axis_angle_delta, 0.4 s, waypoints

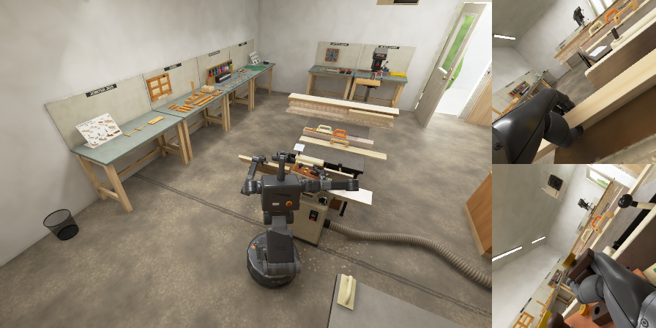R 416 -402 1008, 73 64 22, 65 -76 5, 0, tips 14 49 120, 22 49 125, 5 46 123, -13 47 122, -29 46 108. L 621 55 909, 32 -17 -93, -82 44 -36, 24, tips 15 -29 123, 20 -68 124, 5 -68 124, -12 -67 121, -27 -68 109. Base. Camera -1254 297 2289, 80 -2 -59, -4 -100 -1

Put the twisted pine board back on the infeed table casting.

right position: -0.1 0.1 0.4; rotation: 0.71 0.70 -0.08 0.4; thumb: 0.9 3.8 -2.8; index: -0.4 -2.7 -1.8; middle: 0.1 -0.9 -0.7; ring: 0.0 0.1 0.0; little: 0.2 0.0 0.0
left position: 3.3 -1.6 1.2; rotation: 0.47 0.88 0.02 16.8; gripper: 1.0; thumb: 0.8 -4.7 -2.8; index: 0.0 2.7 -1.1; middle: 0.0 1.5 -0.6; ring: 0.1 0.8 -0.2; little: 0.0 0.0 0.0
base: 0.0 0.0 0.0
